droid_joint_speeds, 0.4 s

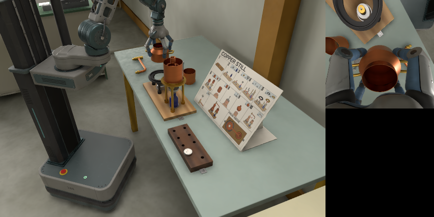R joints -4 -56 27 107 0 46 -74, 415 344 873, 0 0 -100, -69 72 0, 99, tips 0 -59 157, 59 0 157, 0 60 157, -60 0 157. Torso joints 579. Base. Camera 889 -1000 1534, -27 75 -60, 95 30 -4

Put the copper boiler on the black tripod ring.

[0.42, -0.08, -0.31, 0.28, 0.00, 0.03, -1.01, 0.47, 0.000, 0.000, 0.000, 0.000, 0.000, 0.000, 0.000, 0.000, 0.000, 0.000, 0.000, 0.000, 0.000, 0.000, 0.000, 0.000]
